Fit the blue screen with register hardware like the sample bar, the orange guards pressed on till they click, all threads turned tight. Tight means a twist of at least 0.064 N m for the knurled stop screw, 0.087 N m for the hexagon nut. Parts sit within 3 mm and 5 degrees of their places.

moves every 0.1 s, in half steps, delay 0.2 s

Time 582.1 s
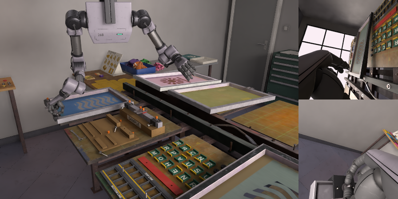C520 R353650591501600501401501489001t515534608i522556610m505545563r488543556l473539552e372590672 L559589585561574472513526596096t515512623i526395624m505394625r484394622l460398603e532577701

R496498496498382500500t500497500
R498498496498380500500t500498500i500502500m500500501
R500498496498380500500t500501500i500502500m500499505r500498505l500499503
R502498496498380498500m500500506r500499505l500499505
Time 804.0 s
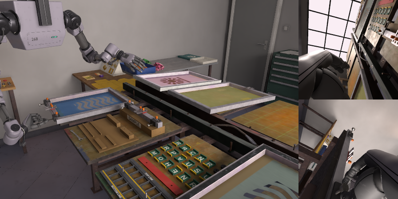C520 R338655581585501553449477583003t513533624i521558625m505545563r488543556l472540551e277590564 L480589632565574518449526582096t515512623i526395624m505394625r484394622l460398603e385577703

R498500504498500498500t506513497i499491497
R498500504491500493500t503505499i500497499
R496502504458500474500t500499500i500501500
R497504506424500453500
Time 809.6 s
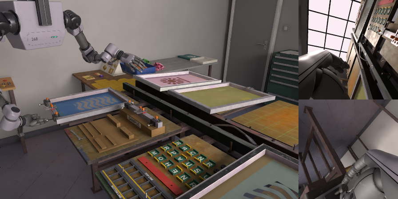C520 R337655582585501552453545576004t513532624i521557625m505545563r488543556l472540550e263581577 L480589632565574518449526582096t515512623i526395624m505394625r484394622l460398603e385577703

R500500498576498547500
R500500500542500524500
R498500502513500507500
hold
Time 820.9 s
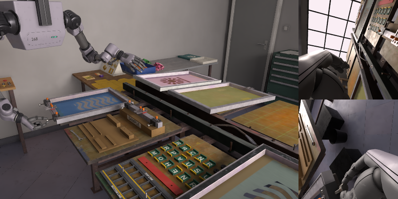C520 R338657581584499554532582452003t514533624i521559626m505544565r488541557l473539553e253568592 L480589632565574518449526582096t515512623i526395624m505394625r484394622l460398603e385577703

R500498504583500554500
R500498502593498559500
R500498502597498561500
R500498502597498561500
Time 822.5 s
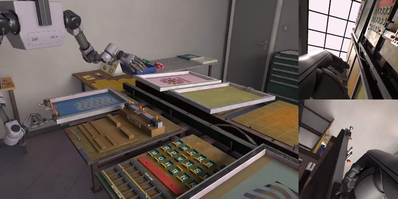C520 R338655581585501553449475582004t513532624i521557625m505545562r488543556l472541551e278590564 L480589632565574518449526582096t515512623i526395624m505394625r484394622l460398603e385577703

R500502502475500484500t500499500i500501500
R500502504441500461500
R498502504415500444500t501499500i500501500
R498502504403502439500i500501500
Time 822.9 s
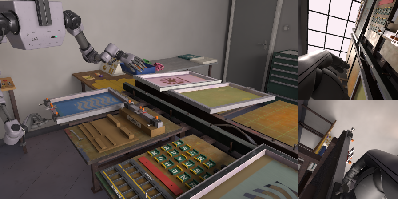C520 R338655581585501553448484584006t512531624i521559626m505545562r488543556l472541550e276590565 L480589632565574518449526582096t515512623i526395624m505394625r484394622l460398603e385577703

R500502502403502437500t500496500i500505500m500500501
R500502502401500437500t501497500i500505500m500499505r500498504l500499504
R500502500401500437500t502497500m500498507r500497507l501497505
R500504500399502437500t502501500i500502500m500498508l500499505
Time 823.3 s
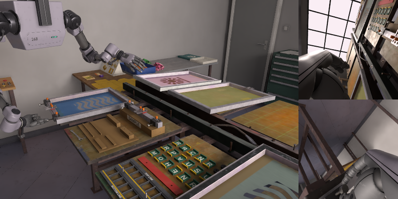C520 R337656582585500553456556570009t513529625i522560626m505545562r488543556l472541550e263582577 L480589633565574518449526582096t515512623i526395624m505394625r484394622l460398603e386577704

R500504500405502439500m500500506r500499505l500499504
R502504500407502441500m500501505r500500504l500499504
R500504500415502446500
R500504500426504453500
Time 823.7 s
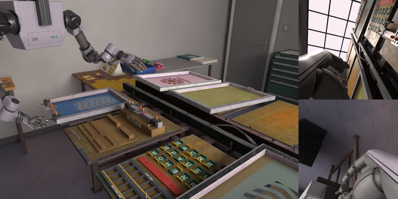C520 R338656582584499554493599513011t515527625i522564626m505543571r489540563l473539556e256571592 L480589633565574518449526582096t515512623i526395624m505394625r484394622l460398603e385577704

R498504500436502458500l500500501
R500502498441502463500
R500502498441502463500
R500502498441500463500
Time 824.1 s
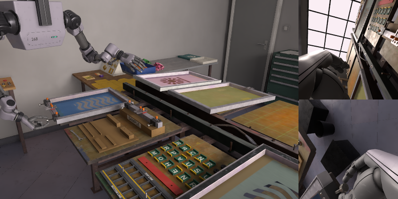C520 R338657582584499554527588461011t515528625i522564626m505544574r489540566l473537559e254568594 L480589633565574518449526582096t515512623i526395624m505394625r484394622l460398603e385577703

R500502496439500462500
R502500496432500456500
R502498496420500449500
R503498494413502444500
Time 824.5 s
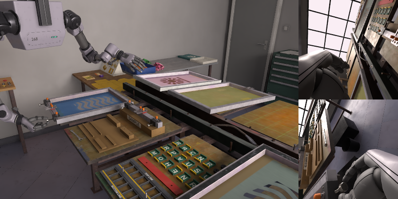C520 R338657581584499554546555430011t515528625i522564626m505544574r489540566l473538560e255573587 L480589633565574518449526582096t515512623i526395624m505394625r484394622l460398603e385577703

R503498494415502446500
R502498498424500451500
R504498500453498468500
R502498500481498486500
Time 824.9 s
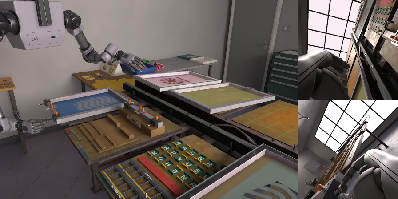C520 R338657580584500554554491416011t515528625i522564626m505544574r489540566l473538560e269585577 L480589633565574518449526582096t515512623i526395624m505394625r484394622l460398603e385577703

hold
hold
R500500502t500503500i500497500
R500498504502500500500t500506500i499495500
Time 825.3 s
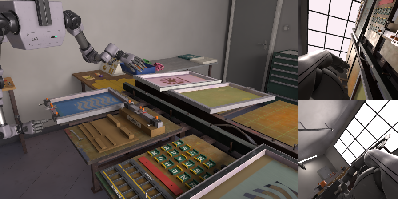C520 R338657580584500554551466421011t515528625i522564626m505544574r489540566l473538560e277590571 L480589633565574518449526582096t515512623i526395624m505394625r484394622l460398603e385577703

Ri499494500
R500500502504500502500t500506500i499494500
R500500500508500505500t500502499i500498499
R500500500515500509500t501507498i500493497l500500499
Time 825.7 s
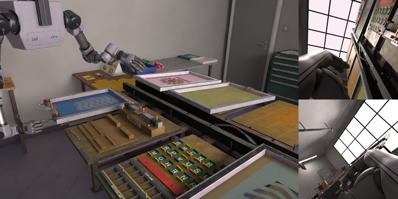C520 R338657581584500554551466421005t515532625i522561626m505544574r489540566l473538560e277590572 L480589633565574518449526582096t515512623i526395624m505394625r484394622l460398603e385577703

R500502502542500526500t501512496i499488495m500500497r500500497l500500497
R498502504566500542500t502516495i499485494
R496502504578500549500i499486495m500500497r500500497
R498502504572500547500t503514496m500500497r500500497l500500498
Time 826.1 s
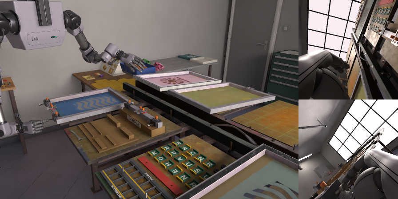C520 R338657581584499554553482417004t514533625i522559625m505544573r489540565l473538558e272587576 L480589632565574518449526582096t515512623i526395624m505394625r484394622l460398603e385577704

R498502504566500544500m500500497l500500498
R498502504562500542500m500500497r500500497l500500498
R498502504557500537500m500500497r500500497l500500498
R498502504553500535500
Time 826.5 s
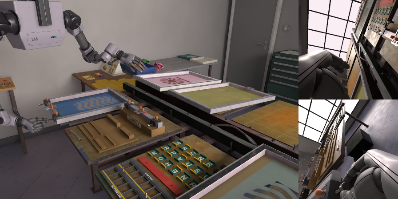C520 R338657581584499554550542424002t514534624i522560626m505544569r489540561l473538555e257575585 L480589632565574518449526582096t515512623i526395624m505394625r484394622l460398603e385577704

R500500504551500535500m500500497r500501497l500501498
R498500504555500537500
R498500504563500540500m500500497l500501498
R498502504568500544500t503514495m500501498r500501499
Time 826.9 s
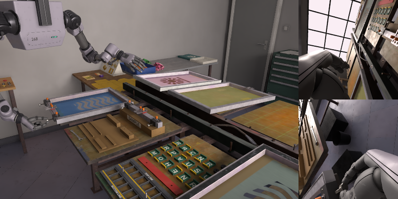C520 R338657581584499554535578448003t514534624i522559625m505544566r488541558l473538553e253569591 L480589632565574518449526582096t515512623i526395624m505394625r484394622l460398603e385577703

R500500504578500549500
R500500504587500556500r500502499l500501499
R498500504593500559500
R498498504595498561500
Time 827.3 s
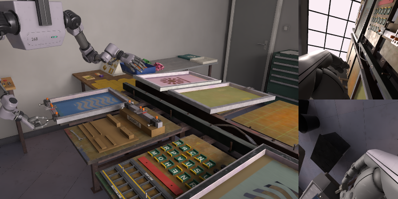C520 R338656582585499553507599492003t514534624i521559625m505545563r488542556l473539552e255568595 L480589632565574518449526582096t515512623i526395624m505394625r484394622l460398603e385577703

R498498502597498561500
R500498502597498561500
R500498500597498561500
R500498500597498559500
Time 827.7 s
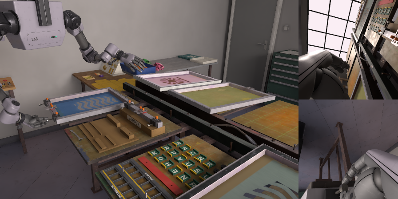C520 R337656582585500552467578554004t514533624i521558625m505545563r488543556l472540551e259577583 L480589632565574518449526582096t515512623i526395624m505394625r484394622l460398603e385577703

R500498500599498559500
R500498498595498557500
R502498498563498538500
R500498500529500517500t506516495l500501500
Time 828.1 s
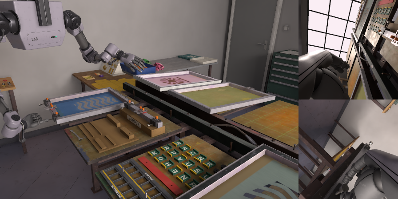C520 R338655582585501553448509585004t512532624i521557625m505545563r488543556l472540551e271587569 L480589632565574518449526582096t515512623i526395624m505394625r484394622l460398603e385577703

Rt506513496i499490496
Rt506512497i499492497
Rt504511497i499493497
R500500502498500498500t501504499i500497499
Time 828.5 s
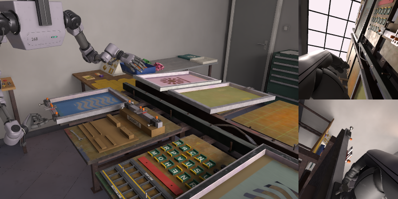C520 R338655581585501553449475582004t513532624i521558625m505545563r488543556l472540551e278591564 L480589632565574518449526582096t515512623i526395624m505394625r484394622l460398603e385577703

R500502502490500495500t499500500i500499500
R498502504460500476500t499499500i500501500
R498502504428500453500
R498502504407500439500t500499500
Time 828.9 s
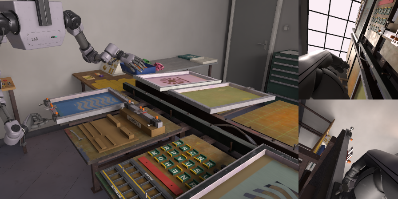C520 R338655581585501553448478583006t513531625i521559625m505545563r488543556l472541551e277590565 L480589632565574518449526582096t515512623i526395624m505394625r484394622l460398603e385577703

R500502504403502437500t500499499i500503500
R500502502403502439500t500497499i500504500
R500502502401502437500
R500504500399502437500m500500501
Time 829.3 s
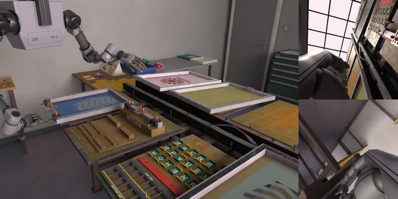C520 R337656582585500553453545576008t513529625i522560625m505545563r488543556l472541551e265583575 L480589632565574518449526582096t515512623i526395624m505394625r484394622l460398603e386577704

R500504500401502439500t501501500i500501500m500499505r500498504l500498504
R502504498405502441500i500501500m500500506r500497506l501497505
R502502498407502441500t502502500i500501500m500500506r500498507l501498506
R500504498418502448500m500500506r500499506l500499505
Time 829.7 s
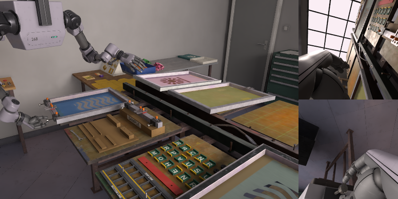C520 R337656582584499554486596524012t513527624i522563625m505544564r488543556l472540551e257572590 L480589633565574518449526582096t515512623i526395624m505394625r484394622l460398603e386577704

R498504498430504457500i500501500m500499505r500499505
R500504498437502460500l500500502
R500502500441502463500
R500502498441500463500m500500501
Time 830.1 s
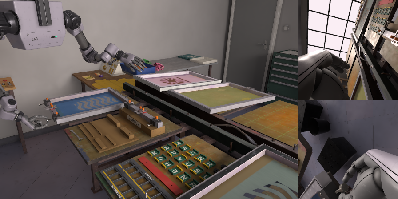C520 R338657582584499554523591466011t515528624i522564625m505544572r489540564l473538558e254568594 L480589633565574518449526582096t515512623i526395624m505394625r484394622l460398603e385577703

R500502496441500464500
R502500496437500460500
R502500496426500453500
R503498494419502446500
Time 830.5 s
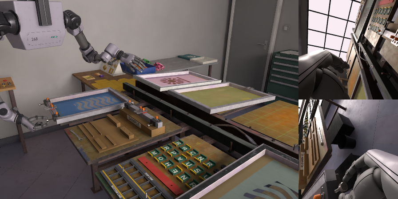C520 R338657582584499554543562434011t515528624i522565625m505543574r489540566l473538559e254571588 L480589633565574518449526582096t515512623i526395624m505394625r484394622l460398603e385577703

R503498494413502444500
R502498496415500444500
R502498498434500458500
R504496498466500477500
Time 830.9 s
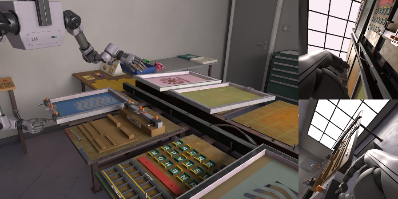C520 R338657581584500554554501416011t515528624i522565625m505543574r489540566l473538559e266583580 L480589633565574518449526582096t515512623i526395624m505394625r484394622l460398603e385577703

R500498504491498493500
hold
hold
Rt500502500i500498500
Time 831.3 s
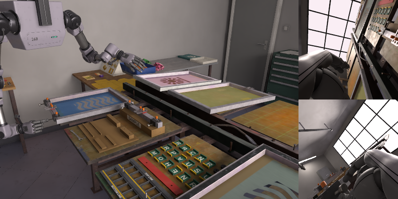C520 R338657581585500553550466420011t515528624i522565625m505543574r489540566l473538559e277590572 L480589633565574518449526582096t515512623i526395624m505394625r484394622l460398603e385577703

R500500502502500500500t500503500i500496500
hold
R500500502504500502500t500503500i500496500
R500500502508498505500i500496500
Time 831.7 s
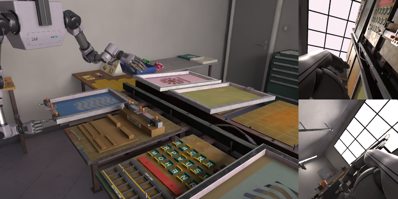C520 R338657581584500554550466421008t515530624i522563625m505543574r489540566l473538559e278590572 L480589633565574518449526582096t515512623i526395624m505394625r484394622l460398603e385577703

R498500502515500509500t500503500i500501500
R500502502540500526500
R498502504566500542500t501501500i500496499
R498500504578500549500t501506498i499490497m500500498r500501498l500500499
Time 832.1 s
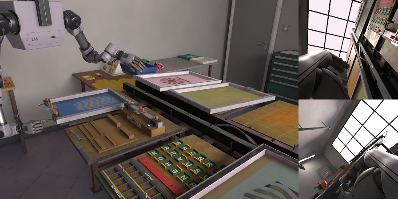C520 R338657581584499554552472419005t515532624i522561626m505543574r489540566l473538559e275588573 L480589632565574518449526582096t515512623i526395624m505394625r484394622l460398603e385577703

R498500502574500549500t502511496i499484495m500500497r500500497l500500497
R498500502568500544500t501512496i499484494m500500497
R498500504561500540500i499486495m500500497r500500497
R498500504555500537500m500500497r500500497l500500498
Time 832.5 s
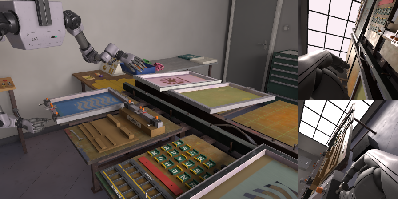C520 R338657581584499555552530420003t515534624i522560625m505544573r489540564l473538558e260577584 L480589632565574518449526582096t515512623i526395624m505394625r484394622l460398603e385577704

R498500504551500535500m500500497l500500498
R498500504553500535500m500500497r500500497l500500498
R498500502557500537500m500500497l500501498
R498500502561502540500
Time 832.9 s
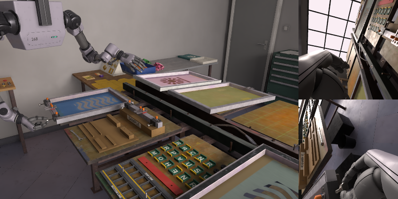C520 R338657582584499554539571441003t514534623i522560625m505544569r489540561l473538555e253570590 L480589632565574518449526582096t515512623i526395624m505394625r484394622l460398603e385577703

R498500502566500544500t503512496m500500497r500501498l500501498
R498500504576500549500
R498500502587500556500
R498500502595500561500m500501498r500501499l500501499
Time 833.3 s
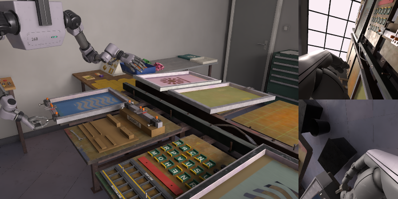C520 R338656582585499553516596477003t514534623i522559625m505544566r489540558l473539553e254568595 L480589633565574518449526582096t515512623i526395624m505394625r484394622l460398603e385577703

R498498502597500561500
R498498502595498561500
R500498500595498561500t504513496i499489496r500501499l500501499
R500498500597498559500
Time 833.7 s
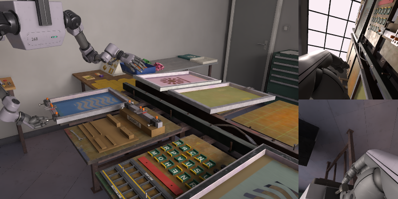C520 R338656582585499552476588540004t514532624i521558625m505544563r488542557l472540551e258575587 L480589632565574518449526582096t515512623i526395624m505394625r484394622l460398603e385577703

R500498498597500559500
R500498498597500559500
R500498498593498559500
R500498498563498538500
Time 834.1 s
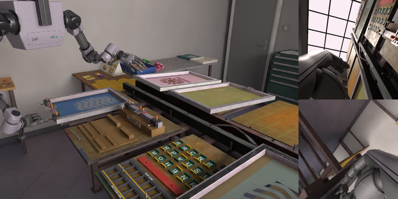C520 R338655582585501552450529582004t513532624i521557625m505545563r488543556l472541551e268585572 L480589632565574518449526582096t515512623i526395624m505394625r484394622l460398603e385577703

R500500498529500517500
Rt505514496
hold
Rt504512497i499491497
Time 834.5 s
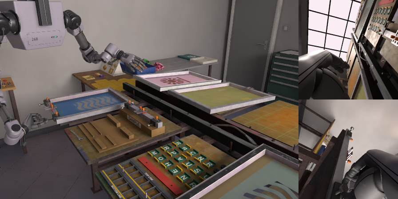C520 R338655582585501553448476582004t513532624i521557625m505545563r488543556l472541551e278590565 L480589632565574518449526582096t515512623i526395624m505394625r484394622l460398603e385577703

R498502500498500498500t502504499i500497499
R498502502492500495500t500499500i500500499
R498502502462500476500i500501500
R498502504428500455500t500499500
R498502504409500441500t500499500i500501500
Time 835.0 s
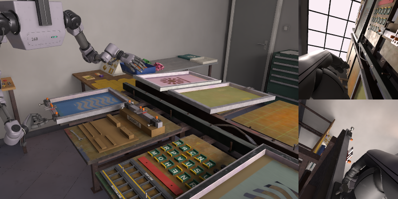C520 R338655582585500553448478583005t513531624i521559625m505545563r488543556l472541551e278590565 L480589632565574518449526582096t515512623i526395624m505394625r484394622l460398603e385577703

R500502504401502437500t500498500i500502500
R500502502401502437500
R500502502403502439500
R500502500401502439500i500501500m500500501
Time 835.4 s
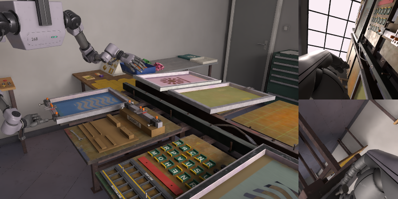C520 R337656582585500553453546575009t513529624i522560625m505545563r488543556l472541551e265583575 L480589632565574518449526582096t515512623i526395624m505394625r484394622l460398603e386577704

R502504500401502439500t501501500i500503500m500499505r500498505l500499504
R502504500403502439500m500499506r500499505
R502504500409502441500t502501500m500500506r500500506l500499504
R500502498418502448500t501500500i500501500m500500506r500499505l500499504
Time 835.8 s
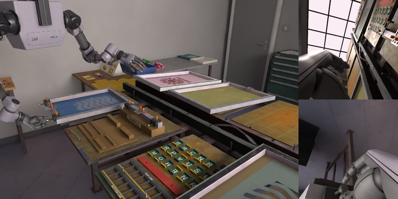C520 R337656582584499553486596523010t513528624i522562625m505544564r488542557l472540551e257572591 L480589633565574518449526582096t515512623i526395624m505394625r484394622l460398603e386577704

R498502498430502455500m500500505r500499505l500499504
R500504498437502460500m500500504l500499504
R500504498441502463500m500500502l500499502
R500502498441502463500l500499501
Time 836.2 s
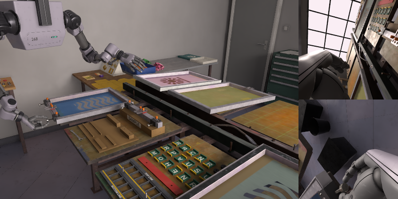C520 R338657582584499554523591466010t514529624i522564625m505544572r489541564l473539557e254568595 L480589633565574518449526582096t515512623i526395624m505394625r484394622l460398603e385577704

R500500498441500464500
R502500496439500460500
R503500494428500453500
R503500494417502446500
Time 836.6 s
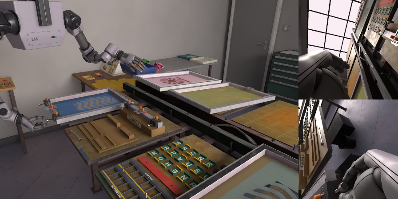C520 R338657582584499554543561434010t514529624i522564625m505544574r489541566l473538559e254571588 L480589633565574518449526582096t515512623i526395624m505394625r484394622l460398603e385577703

R503498494413502446500
R502498496413500444500
R502498498434498458500
R504498500468498477500
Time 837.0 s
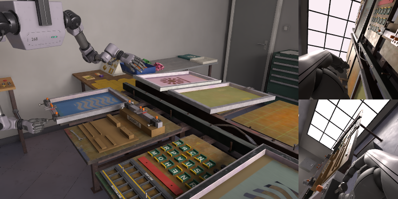C520 R338657581584500554554501416010t514529624i522564625m505544574r489541566l473538559e266583580 L480589633565574518449526582096t515512623i526395624m505394625r484394622l460398603e385577703

R500498504
hold
R500500500500500500500
hold
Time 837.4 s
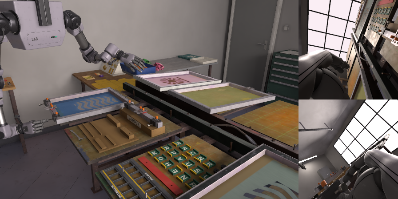C520 R338657581584500554551466421010t514529624i522564625m505544574r489541566l473538559e278590572 L480589633565574518449526582096t515512623i526395624m505394625r484394622l460398603e385577703

hold
Rt501502500i500498500
Rt501504500i500496500
R500498502502500500500
R500498502504500502500t500503500i500496500
R500500500508500505500t500498500i500496500
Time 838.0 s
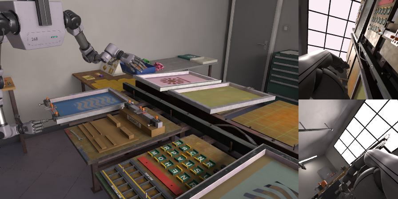C520 R338657581584500554551466421008t515530624i522563625m505544574r489541566l473538559e278590572 L480589633565574518449526582096t515512623i526395624m505394625r484394622l460398603e385577703

R500500500515500509500t500501499i500498499
R500502502540500526500t501507498i499493497m500500498r500500498l500500499
R498502504566500542500t501514496i499489495m500500497r500500497l500500497
R496502504576500549500i499489496m500500497
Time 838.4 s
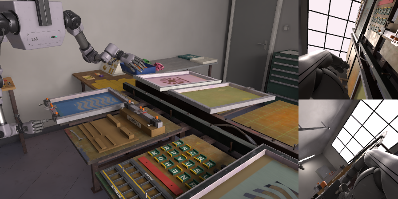C520 R339657581584499554552473419006t515530624i522559626m505544574r489541566l473538559e275588573 L480589632565574518449526582096t515512623i526395624m505394625r484394622l460398603e385577703

R498500502574502547500t502511497i499488496m500500497r500500497
R498500502568500544500m500500497r500500497l500500498
R498500504562500542500t503511497m500500497l500500498
R498500504555500537500m500500497r500500497l500500498
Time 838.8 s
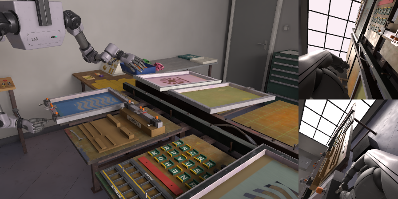C520 R338657581584499554552529420003t514533623i522559625m505544571r489541563l473538556e260577584 L480589633565574518449526582096t515512623i526395624m505394625r484394622l460398603e385577704

R498500504551502535500m500500497l500501498
R500500502553500533500
R500500502557500535500i499488495m500500497r500501498l500501498
R498500502561500540500
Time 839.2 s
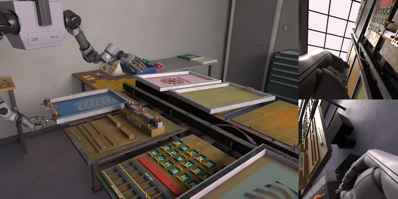C520 R338657582584499554538571441003t514533623i522559625m505544567r488541559l473538554e253569590 L480589632565574518449526582096t515512623i526395624m505394625r484394622l460398603e385577703

R500500502566500544500
R500498502576500549500t504511497m500501498r500501498l500501499
R500498502587500556500
R500498502593500561500
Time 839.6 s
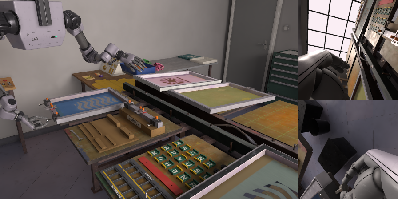C520 R338656582584499553516596477003t514533624i521559625m505544564r488542557l473539552e254568595 L480589633565574518449526582096t515512623i526395624m505394625r484394622l460398603e385577703

R500498500597500561500
R500498500599498561500
R500498500597498561500
R500498500599498561500
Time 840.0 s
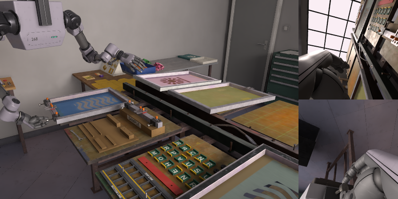C520 R338656582585500552476589539004t514533624i521558625m505545562r488542556l472540551e258575588 L480589633565574518449526582096t515512623i526395624m505394625r484394622l460398603e385577703

R500498500599498561500
R502500498599498561500t504513496i499491497r500501500l500501499
R502500498593498557500
R500498498565500538500
